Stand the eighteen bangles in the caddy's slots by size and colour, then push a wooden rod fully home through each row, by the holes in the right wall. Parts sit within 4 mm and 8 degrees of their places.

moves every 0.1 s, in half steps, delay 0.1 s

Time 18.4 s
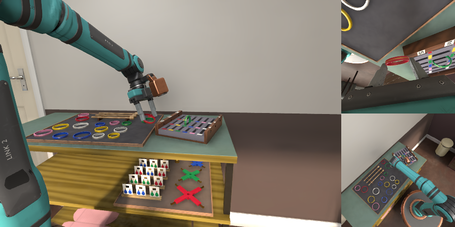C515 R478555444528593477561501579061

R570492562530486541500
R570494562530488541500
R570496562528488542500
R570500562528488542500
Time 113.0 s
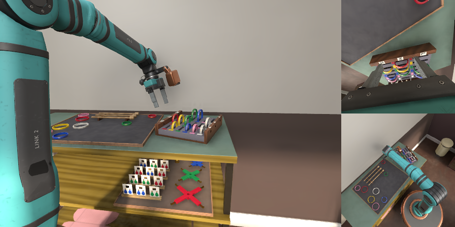C515 R485549475531594484546500589083

R352516495489500481500
R352516495489500481500
R353518497489500481500
R353516497489500481500
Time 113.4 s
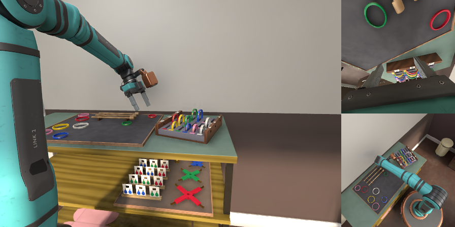C515 R462551475541589479546500589083

R353518497489500481500
R353518497489500481500
R353518497489500481500
R352518495489500481500
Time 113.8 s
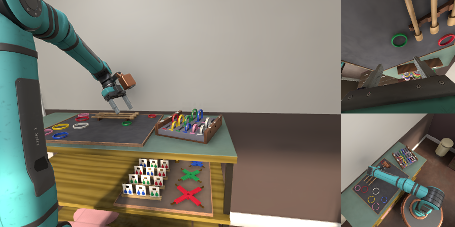C515 R439554475551582474546499589083

R352516495489500481500
R352518495489500481500
R353518497489500481500
R353518497489500481500
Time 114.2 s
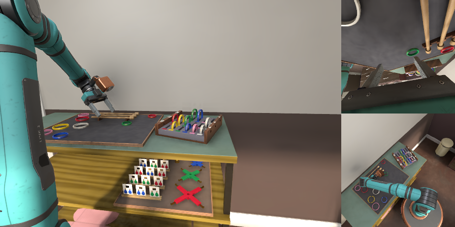C515 R416557475560574470546499589083

R360520498489502481500
R373520497490502483500
R393520497491502486500
R418520498493500490500
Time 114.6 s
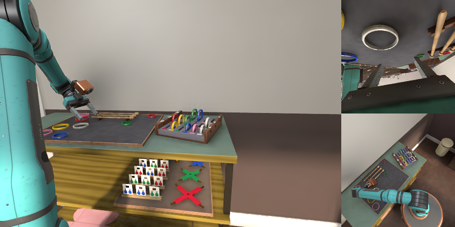C515 R394561475568565466546499589083

R446516498
R471510498
hold
R497500499
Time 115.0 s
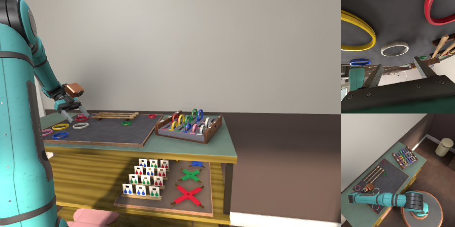C515 R385563475570562464546499589083

hold
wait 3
R504498500
hold
hold
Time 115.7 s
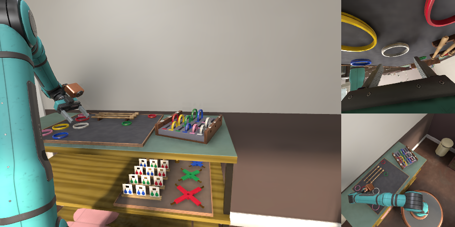C515 R385563475570562464546500589083

R504498498
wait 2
R501516497
R501534497
R501542497
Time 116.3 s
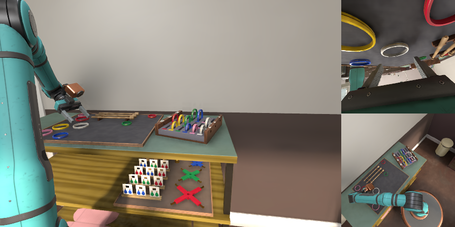C515 R386564475570562464546500589083

R501538497
R501524497
R501512497500500500500
R502504499
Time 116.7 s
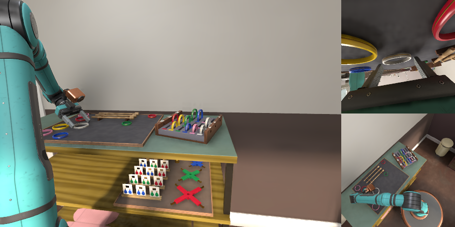C515 R386570475570562464546500589083

hold
R502498499500500500488
R502498499
hold
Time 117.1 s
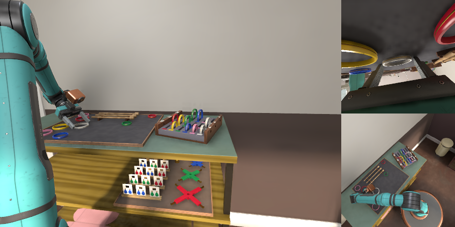C515 R386571475570562464546500589073

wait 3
R510484498501500502500
R521468497502500504500
R547454496504500509500
R573448497507502515500
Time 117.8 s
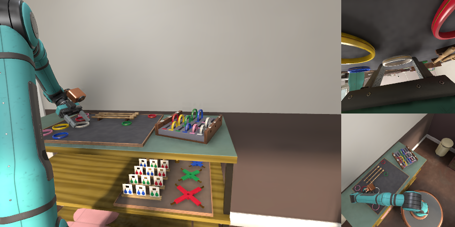C515 R387569475570562464546500589073

R604452496509502520500
R621458495513500523500
R634466494514500525500
R638470494514498525500
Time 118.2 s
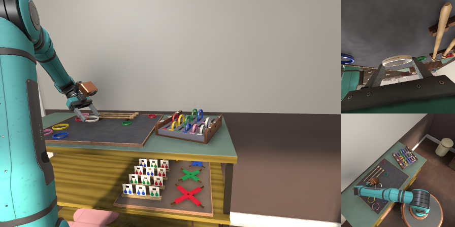C515 R403562474562571467546500589073

R639474496514500525500
R639476496514500525500
R639476496514500525500
R640476493514500525500
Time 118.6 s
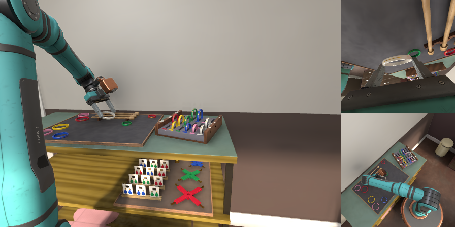C515 R424558474551581472547501588073

R641476495513498523500
R640478493513500523500
R639478496514500522500
R638476494515500524500
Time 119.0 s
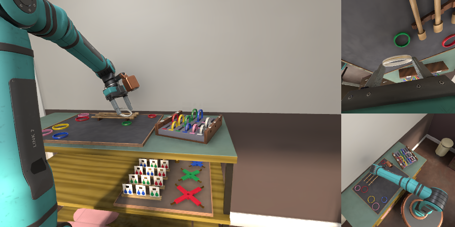C515 R446555473540589478546501589073

R639476496515500524500
R639476496514500525500
R639476496513500523500
R639476496513500523500
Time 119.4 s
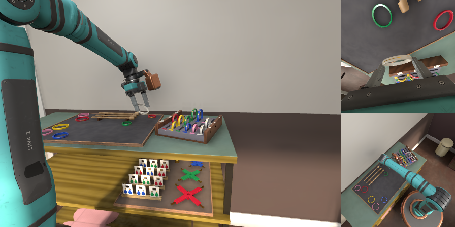C515 R468551472527595485546500589073

R638478494513500523500
R639478496514500525500
R639478496514500525500
R639476496514500525500
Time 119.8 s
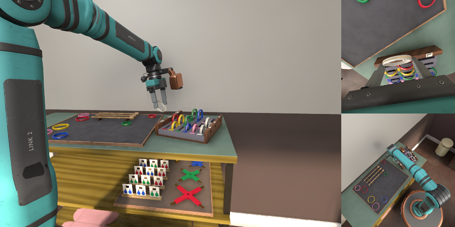C515 R490548471513599492546501589073

R638476494513500523500
R638476494513500523500
R635476493513500523500
R636478495513500523500
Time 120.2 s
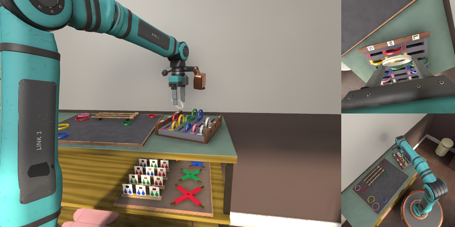C515 R512545470500600499546501589073

R636484495514500525500
R638494494514500525500
R634516494514500525500
R623538494513500523500
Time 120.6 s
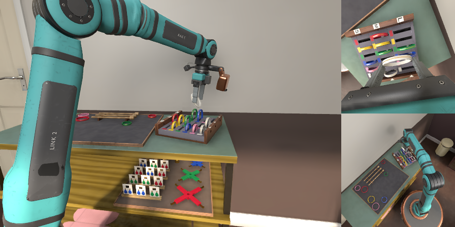C515 R534543470486599507546500589073

R597560495512500521500
R567574498511500519500
R539572498509500514500
R519560498507500510500
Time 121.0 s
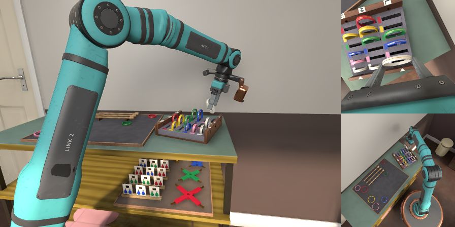C515 R549552469474596513546500589073

R505536497
hold
hold
hold
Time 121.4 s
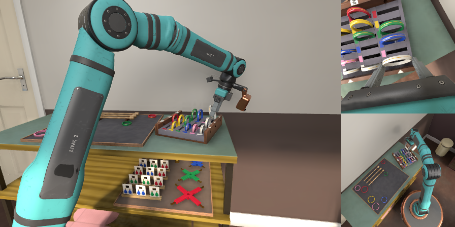C515 R551559469471595515546500589073

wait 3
R497496497
hold
hold
R495498498
R492500502
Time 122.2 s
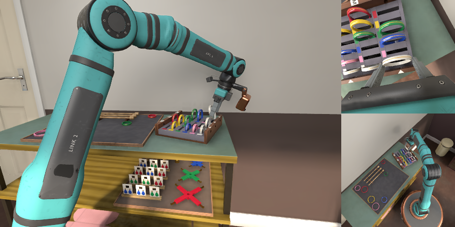C515 R551559469471595515546500589073

R488502503
R488504503
R488504503
R490504502
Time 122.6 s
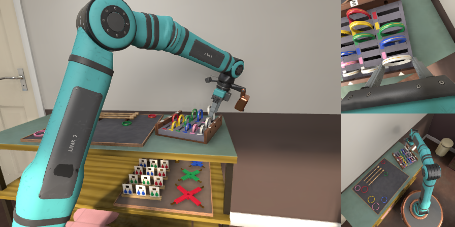C515 R549560469471595515546500589073

R492504502
R496506500
R501506497498500496500
R508504494496500491500
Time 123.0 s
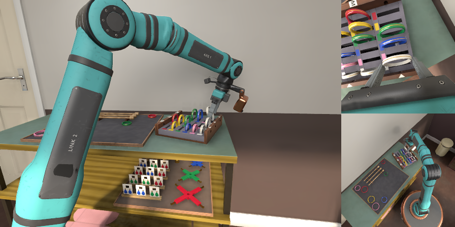C515 R548561470471595515546500589073

R514500491493500485500
R516498488489500476500
R516498488485500472500
R511502491484500470500
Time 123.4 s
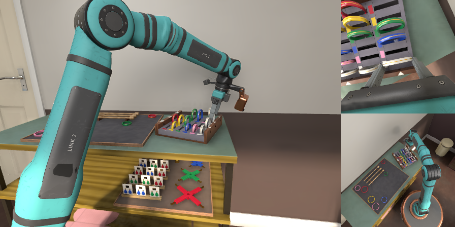C515 R550562469479597511546500589073

R506506495486500474500
R503510497488500475500
R501512497490500478500
R499510498491500480500
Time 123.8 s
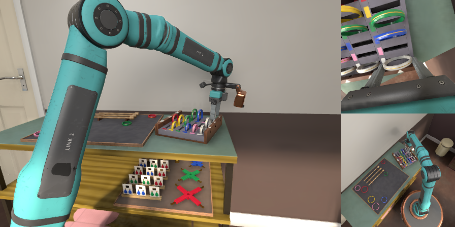C515 R552563468493600503546500589073

hold
hold
hold
hold
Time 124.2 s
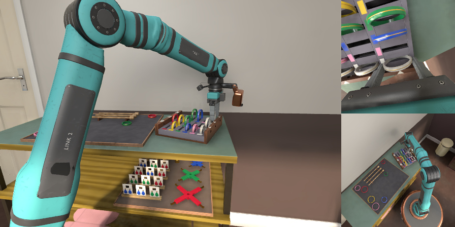C515 R552564468500600499546500589073

R499498498502500499506
hold
hold
R498496496
R498494496
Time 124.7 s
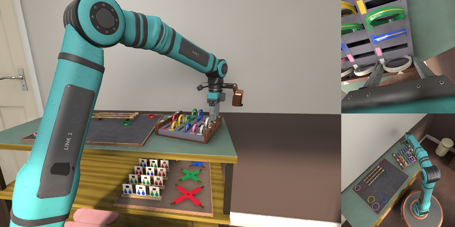C515 R552565468501600500546500589079

R497480497
R493460499498500496500
R477434502495500494500
R457416507493500490504
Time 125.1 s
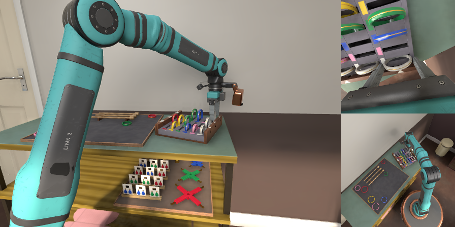C515 R552563468501600500546500589079

R423416514493500485500
R393430521492498484500
R370456523492498482500
R360476525492498482500
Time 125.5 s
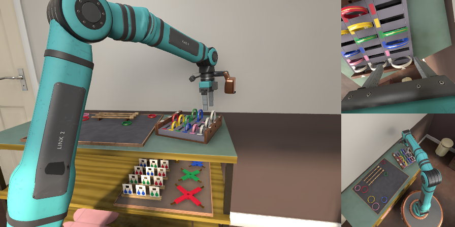C515 R542551470507600496546500589083

R354494527492500482500
R354504527492500482500
R352508528490500483500
R351510526490498483500
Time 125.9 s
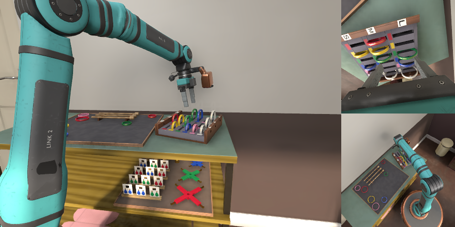C515 R520548475518598491545500589083

R351510526492498482500
R351510526492498484500
R353510526492498484500
R354510527492498484500
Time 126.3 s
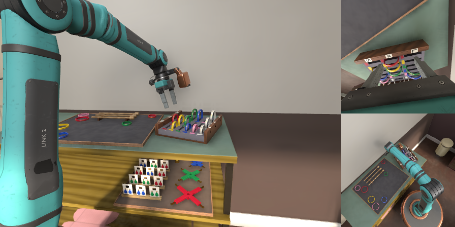C515 R497550480528595486545500589083

R352512528492498482500
R352510528492500482500
R351512526492500482500
R351512526491500484500
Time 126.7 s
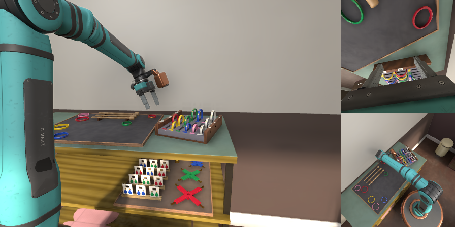C515 R474552485537591482544500590083

R351512526491498484500
R352510528491498484500
R352510528492498482500
R352510528492500482500
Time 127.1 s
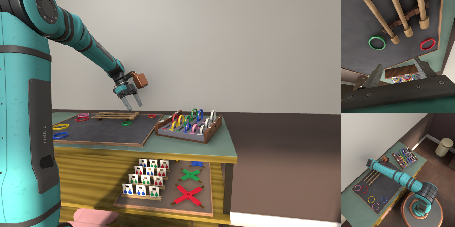C515 R451555490546586478543500590083

R352512528492500482500
R352512528492500484500
R352512528492498484500
R352512528492498484500
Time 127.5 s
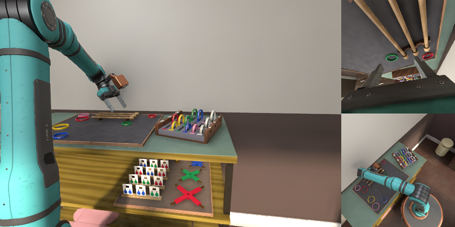C515 R427557495555579474543500590083

R352512528490498483500
R352512528490500483500
R354512527490500483500
R356514527492500482500
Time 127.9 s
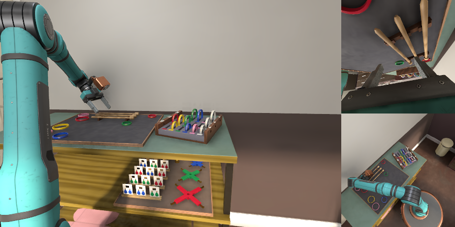C515 R404558500563572471542500591083

R366514524492500484500
R380514522493500485500
R407516518495500489500
R432516514497500493500
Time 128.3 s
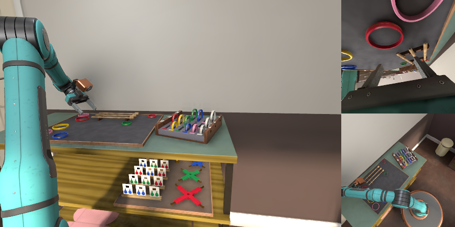C515 R382561504570565468542500591083

R459512508
hold
hold
hold
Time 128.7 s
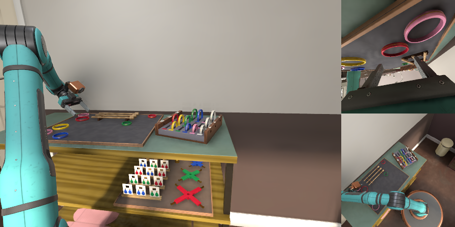C515 R373563506572561467542500591083

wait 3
R504498498
R505498497
hold
R504498498
hold
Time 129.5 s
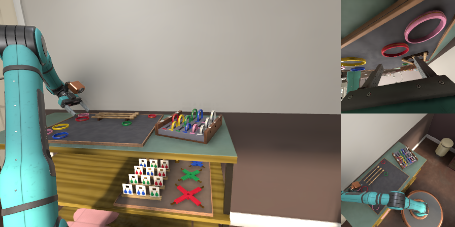C515 R373564506572562467542500591083

hold
R502516499
R502532499
R502540499
R502536499
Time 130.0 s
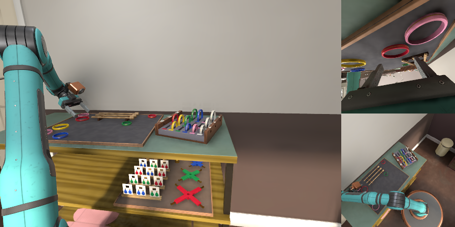C515 R373566506572562467542500591083

R502524499500498500500
hold
hold
hold
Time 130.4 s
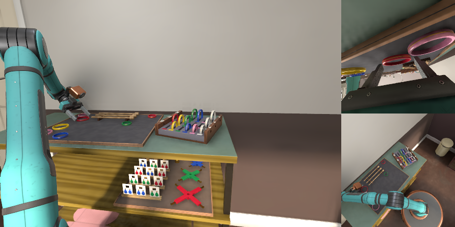C515 R373571506572562468541500591083

R501498497500500500488
hold
hold
hold
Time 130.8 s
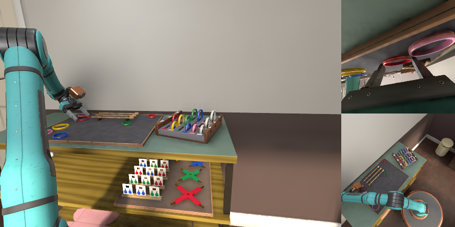C515 R373571506572561468541500591073

R504498498
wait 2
R508480498501500502500
R516462497503500505500
R541444494505502511500
R567436489508502518500
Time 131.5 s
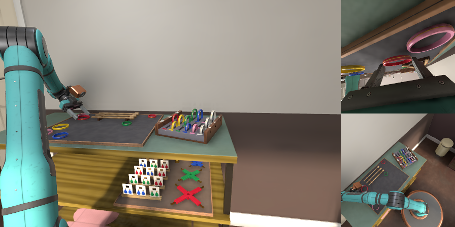C515 R374568506571562468541500591073

R599440485512502525500
R622448483513500529500
R637460483514502531500
R644470482514502531500
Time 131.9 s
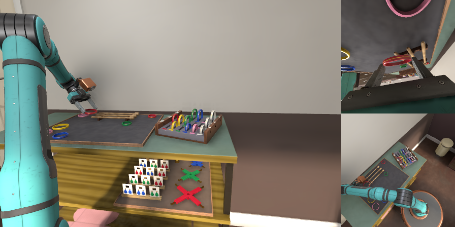C515 R389559504562573471542500591073

R646478481514502531500
R646482481514500531500
R647482479514500531500
R646482481517500532500
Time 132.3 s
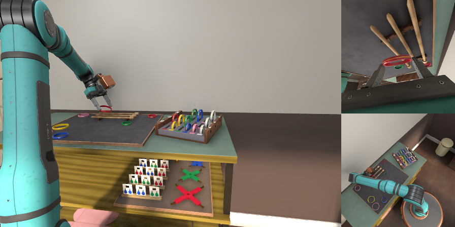C515 R412556501548585477543501590073

R646482481517502532500
R646482481516502530500
R645482480516502530500
R645484480514502531500
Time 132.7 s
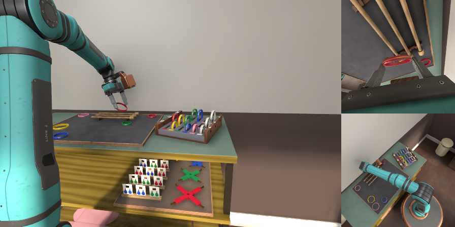C515 R435554498532593484543500590073

R645482480516502530500
R646484481516502530500
R644482482515502528500
R643482480515500528500
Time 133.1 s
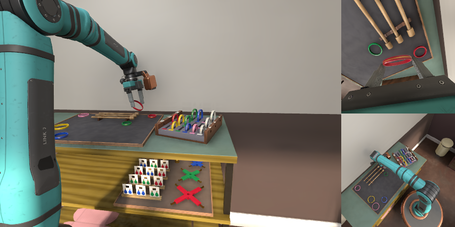C515 R458552495515599492544500590073

R643482480516500530500
R645484480516502530500
R645484480516502530500
R646486481516502530500
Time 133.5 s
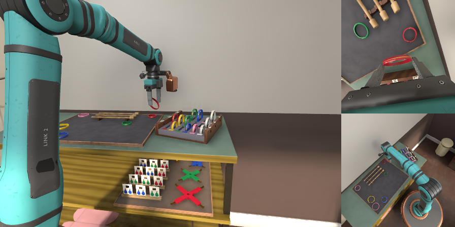C515 R481549492498600501545500589073

R643496480516502530500
R639506482515502528500
R622526483514502526500
R602542486513502523500
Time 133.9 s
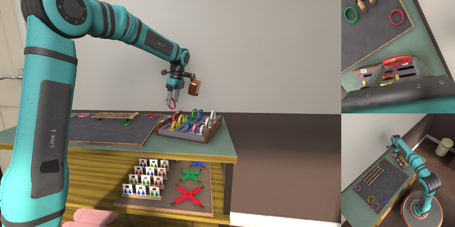C515 R504549489481598509546500589073

R566550490508500518500
R539548493506500513500
R515532495
hold
